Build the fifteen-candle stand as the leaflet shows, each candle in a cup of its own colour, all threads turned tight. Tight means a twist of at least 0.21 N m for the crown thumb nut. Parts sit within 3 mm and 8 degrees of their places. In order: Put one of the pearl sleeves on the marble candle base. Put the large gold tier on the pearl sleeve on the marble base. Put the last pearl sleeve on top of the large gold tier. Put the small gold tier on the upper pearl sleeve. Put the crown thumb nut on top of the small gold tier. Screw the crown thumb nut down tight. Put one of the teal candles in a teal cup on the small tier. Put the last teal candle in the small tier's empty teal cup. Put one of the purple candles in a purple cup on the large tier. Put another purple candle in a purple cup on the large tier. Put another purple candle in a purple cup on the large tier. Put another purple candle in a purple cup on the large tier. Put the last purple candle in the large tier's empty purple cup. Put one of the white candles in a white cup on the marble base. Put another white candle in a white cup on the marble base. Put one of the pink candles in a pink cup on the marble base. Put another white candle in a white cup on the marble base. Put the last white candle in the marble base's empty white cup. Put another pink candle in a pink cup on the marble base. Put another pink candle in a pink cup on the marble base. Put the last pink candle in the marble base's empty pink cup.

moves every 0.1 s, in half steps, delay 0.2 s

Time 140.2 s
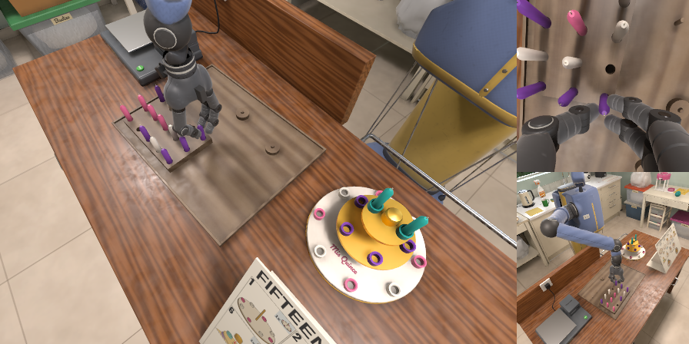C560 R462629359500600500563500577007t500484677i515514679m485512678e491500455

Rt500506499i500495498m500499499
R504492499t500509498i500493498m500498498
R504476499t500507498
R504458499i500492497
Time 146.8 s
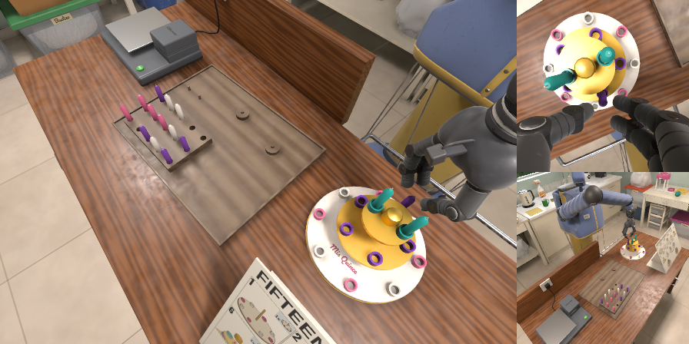C560 R571597301499600502485498599023t500476677i515523678m485522678e521468389

R415460533502518500500i500499500
R406482537500520502500
R404502540500520502500e467510565
R404516540500518502500e468516558
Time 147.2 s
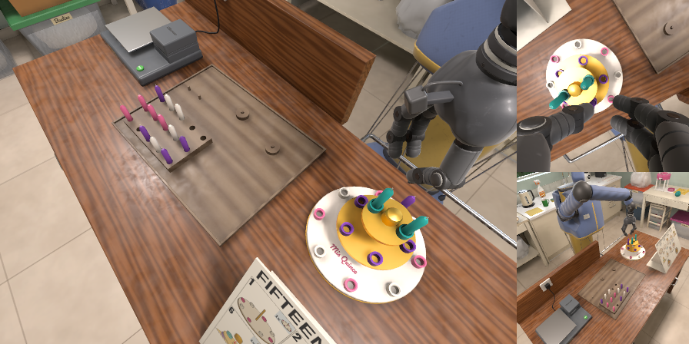C560 R555585307500600502497498600023t500476677i515522678m485522678e516465405

R408526539500518502500e467524554
R408530539500518502500e466530550
R408532537500520502500e468530548
R408532537500520502500e469532546
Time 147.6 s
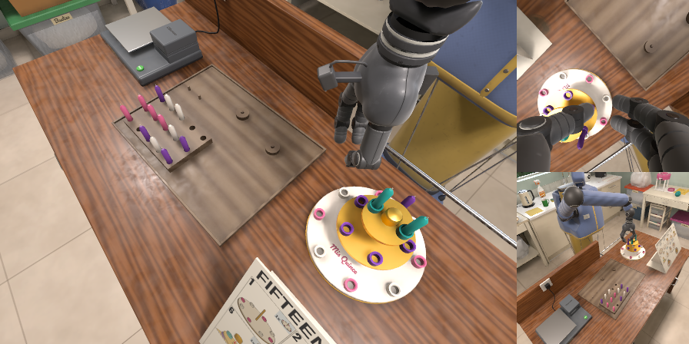C560 R534590316500600501511499599023t500476677i515522678m485522678e509469417

R410532538500518502500e470534548
R408532539498518502500e472534547
R410532536498518502500e475532544
R410532536500518502500e478532540
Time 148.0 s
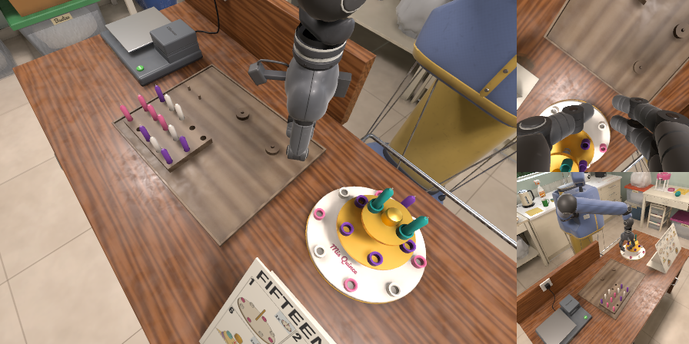C560 R513597325500600501525499597023t500476677i515522678m485522678e503476428

R408532537500520502500e478534538
R408530537498520502500e479534535
R408532539498518502500e481534533
R410532538500518502500e482534529
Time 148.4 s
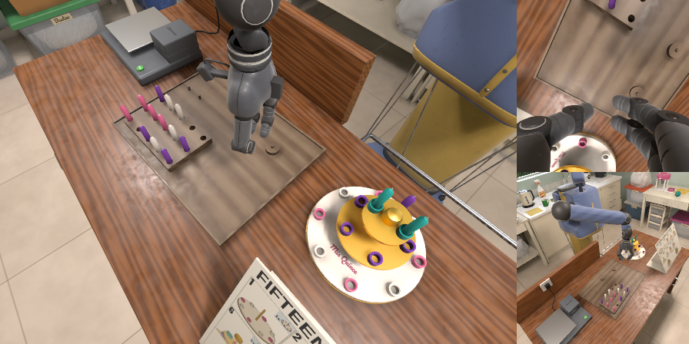C560 R492605333500600501539499592023t500476677i515522678m485522678e498483437

R408532539500518502500e483534524
R408530537498518502500e484534522
R410532538498518502500e485536518
R416528535498518502500e487534513
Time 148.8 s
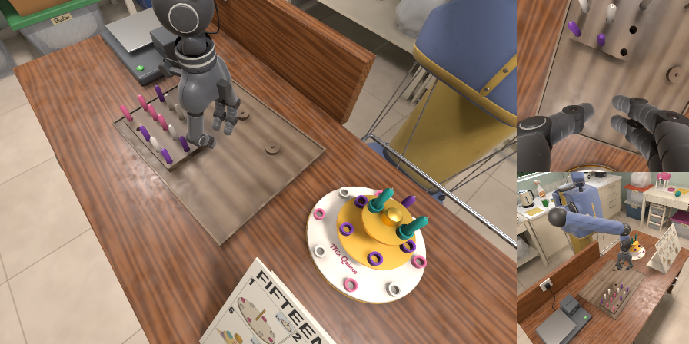C560 R471612342501600501551499586023t500476677i515522678m485522678e495489442

R434522527500514502500
R457514518500510502500
R481504506
R496498501
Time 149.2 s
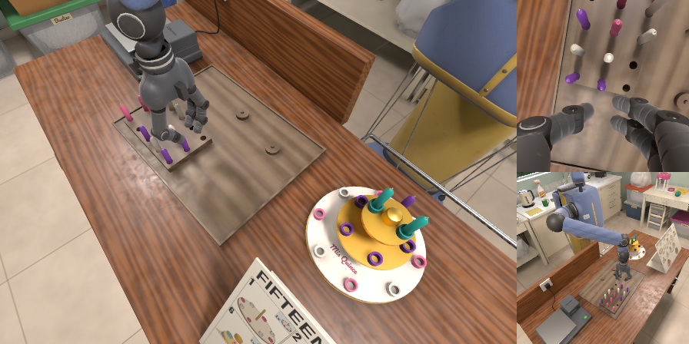C560 R455619349501600500560499580023t500476677i515522678m485522678e493495445

hold
hold
R502518500
R502540500t500505500i500496500m500495500
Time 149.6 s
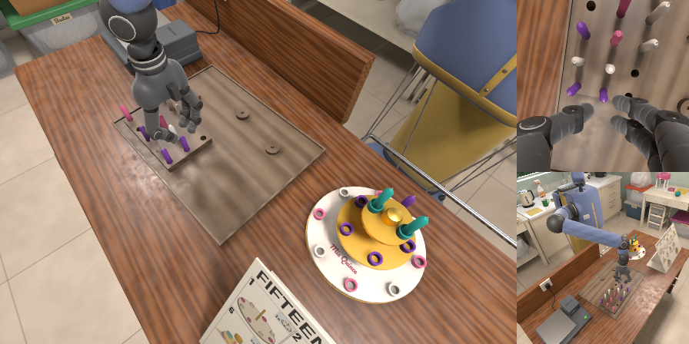C560 R453619350500600500561500579023t500476677i515522678m485522678e493495445

R502546500t500506500i500495500e483548498
R502536500t500506500i500495500m500494500e483552506
R502518500t500506500i500495500m500494500e489536505
Rt500506500i500495500m500494500
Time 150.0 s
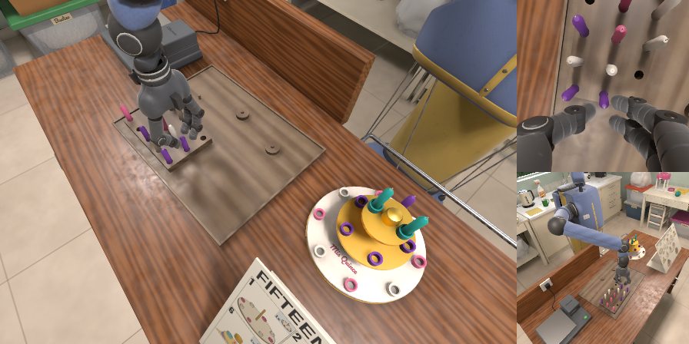C560 R452627350500600500561500579014t500481677i515518678m485518678e490503445

Rt500506500i500494500m500494500
Rt500500499i500499499m500494499
Rt500503498i500497498m500499499
Rt500506498i500494498m500498499
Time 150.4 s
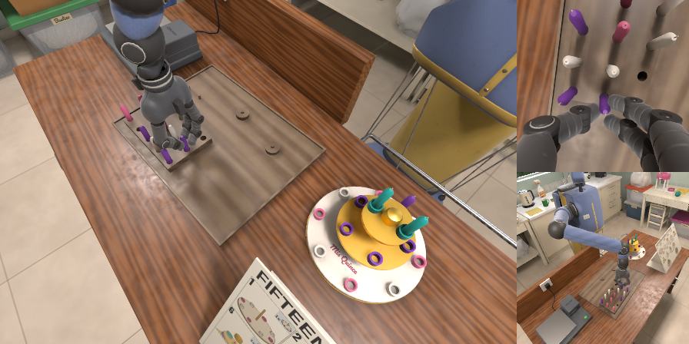C560 R453629350500600500561500579005t500486678i515516679m485511678e489504445

Rt500509497i500493498m500498499
R504494499
R504478499t500506498i500492497m500498499
R502456500
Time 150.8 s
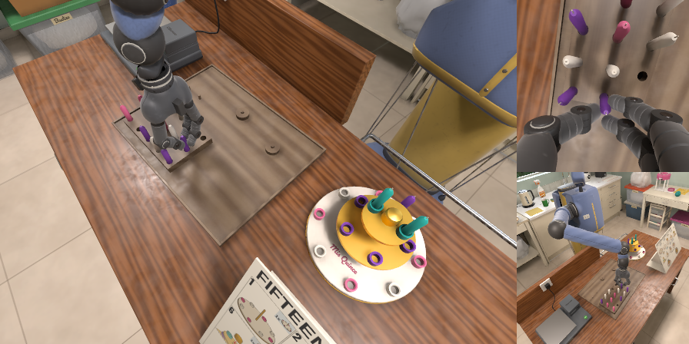C560 R453629350500600500561500579002t500487677i515516679m485508677e490504445

R504436499
R507424496
R517410492500502500500e520446496
R527402484e524436489
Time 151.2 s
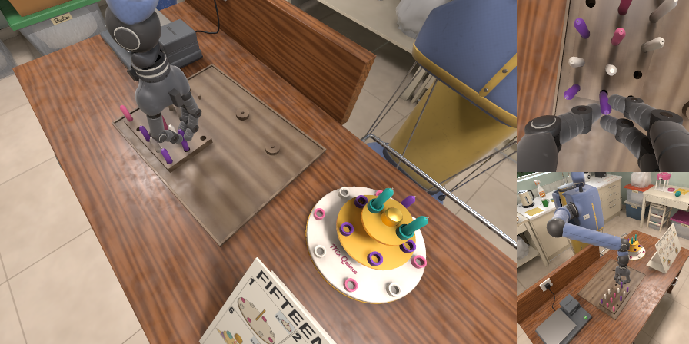C560 R453619349500600500561500579002t500487677i515516679m485507677e491498447

R554420468502504500500e518456480
R578448454502508500500e512474471
R589466448502510498500
R592468445502508498500
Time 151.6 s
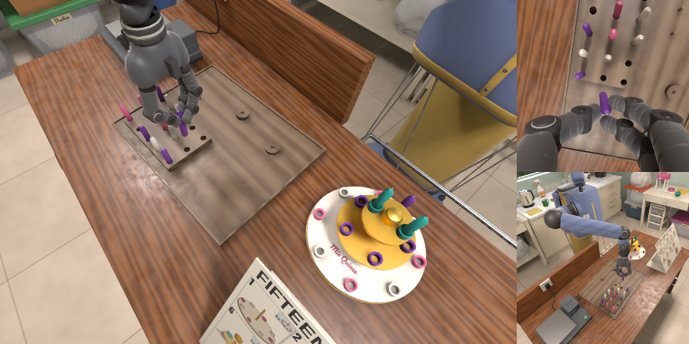C560 R461602344500600500564500577002t500487677i515516679m485507676e496487444

R592470445502508500500e511482459
R595470446500508500500e517472455
R595470446500508498500e517474455
R595470446502510498500e518478451
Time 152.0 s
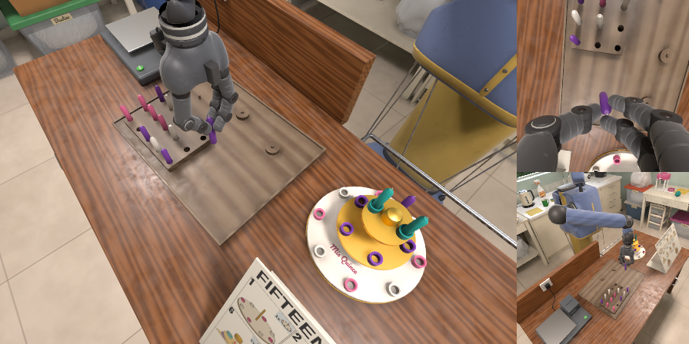C560 R481595332499600501569500573002t500487677i515516679m485507676e499481436

R592472445502510498500e529460446
R594472444500508498500e531460446
R595470446500508498500e525474447
R595470446500508498500
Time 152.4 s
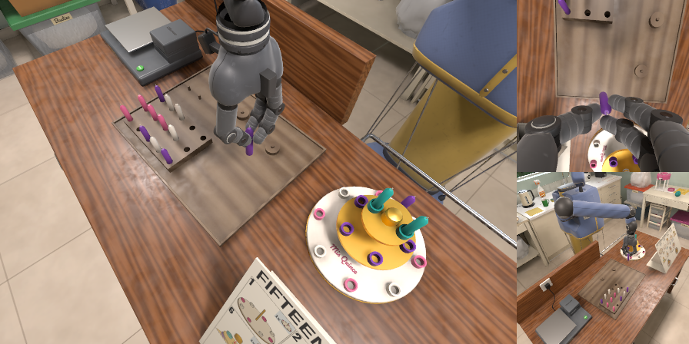C560 R501590321500600501573499568002t500487677i515516679m485507676e505472424

R593470447500508498500
R592472445502508498500
R592472445502508498500e525490439
R594472444500508500500e530488440
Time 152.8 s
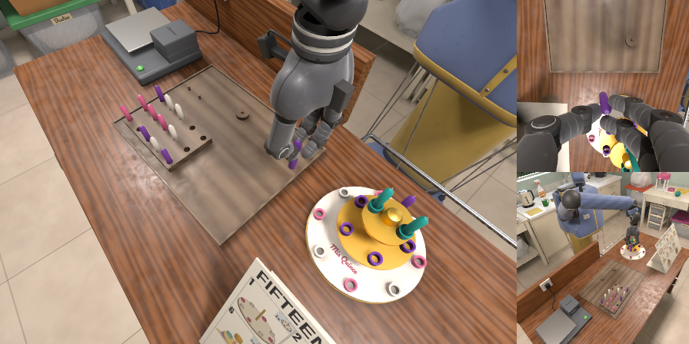C560 R521584309501600501578499563002t500487677i515516679m485507676e510469412

R595470446500508500500e534484441
R595470446500510498500e552464439
R592470445500510498500e556462440
R592472445500508500500e548480438
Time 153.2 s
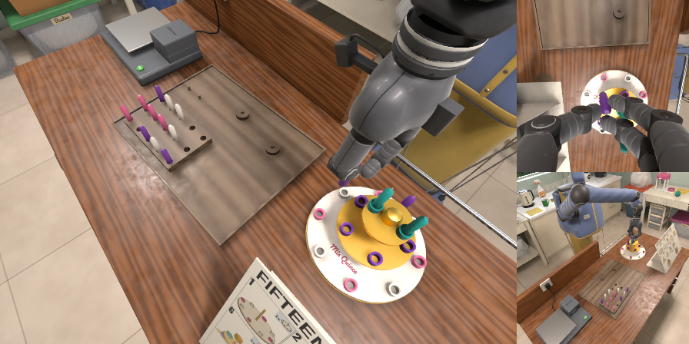C560 R541578297501600501581498558002t500487677i515516679m485507676e520463399

R592472445500508498500e540494438
R591476447500508498500e540498438
R585498450500508498500
R574526457500506500500
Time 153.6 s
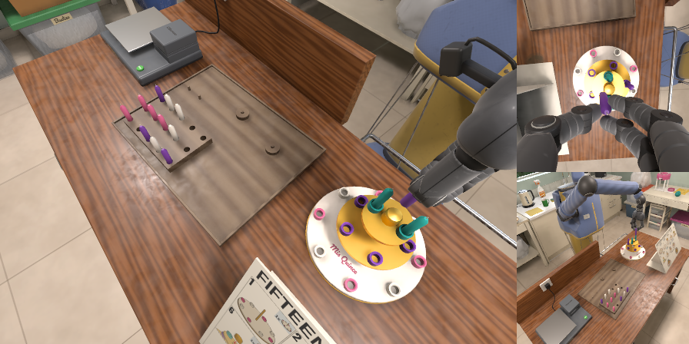C560 R561572285502600502585498552002t500487677i515516679m485507676e531459385

R551564470500504500500
R527592484
R511604495500502498500e474564467
R506598499e477558472
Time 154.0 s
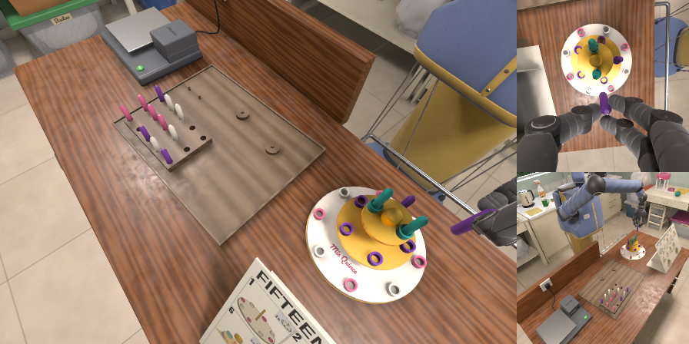C560 R574581277502600502587498549002t500488677i515516679m485507676e532467373

R506576501e481548480
R504554501e485536487
R502526502
hold
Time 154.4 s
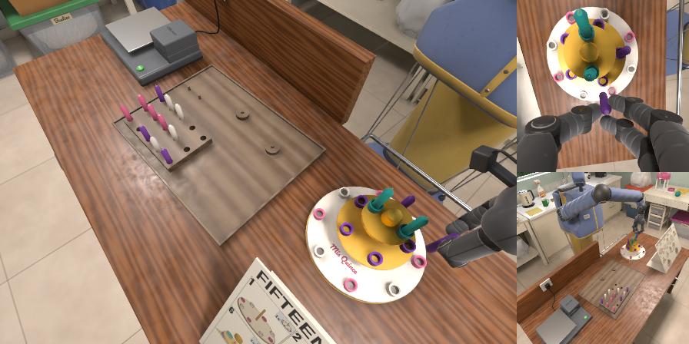C560 R575601276503600503588497548002t500488677i515516679m485507676e529477368

hold
R493504516
R484512528502500500500
R486516521
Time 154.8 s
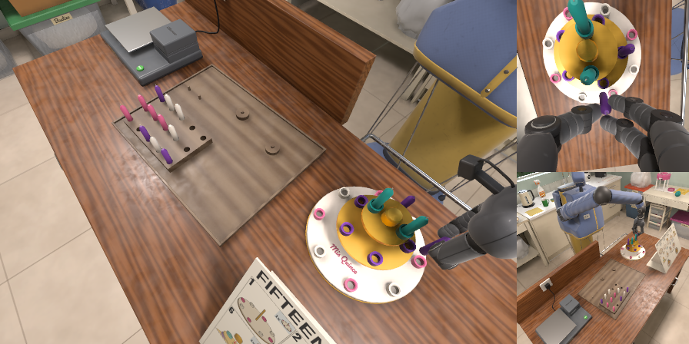C560 R575603276502600502588497548002t500488677i515516679m485507676e528478369

R495514507
R502514500t500505498i500491497
R504514499
R504514499
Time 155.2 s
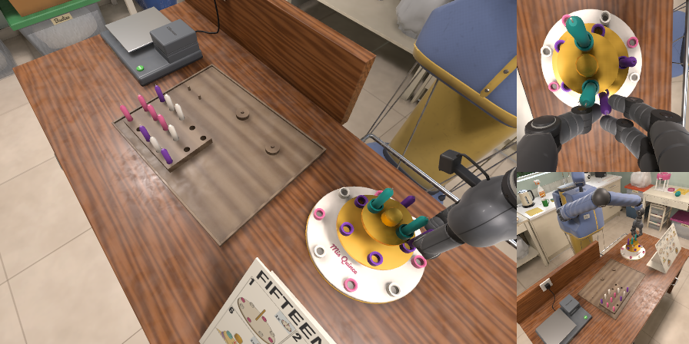C560 R572606280503600503588496548002t500487677i515516679m485507676e525480370

R502514500
R502516500
R502516500
hold
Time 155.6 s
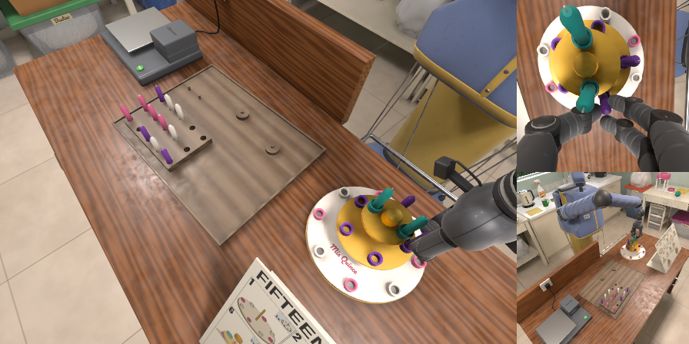C560 R572610280503600503588496548002t500487677i515516679m485507676e525483369

R502502500
hold
hold
R502500500t500503499i500494498
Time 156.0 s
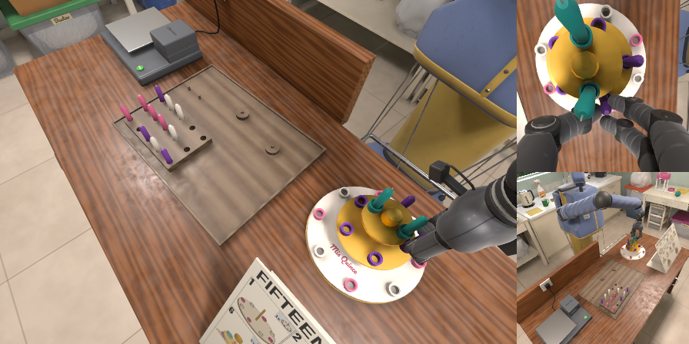C560 R572612280503600503588496548001t500488677i515516679m485507676e525483368

R502498500t500501499i500498499
Rt500499500i500501500m500501500
Rt500498500i500502500m500503500
Rt500497500i500503500m500504500
Rt500496500i500504500m500505500
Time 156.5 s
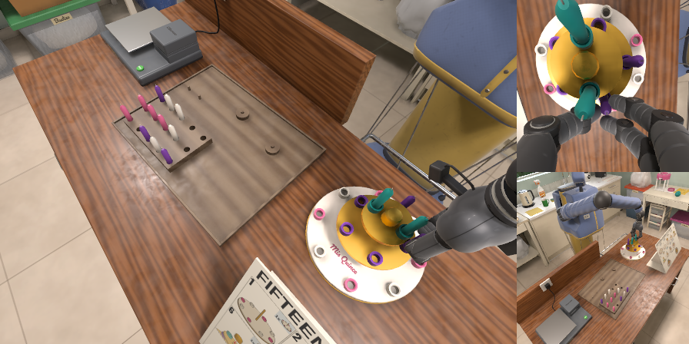C560 R572612280503600503588496548004t500486677i515518679m485508676e524483368

R504492499t500491500i500507499m500511501
R504484499i500503499m500511501
R502466502m500508501
R500448502i500499500m500504501e509468514
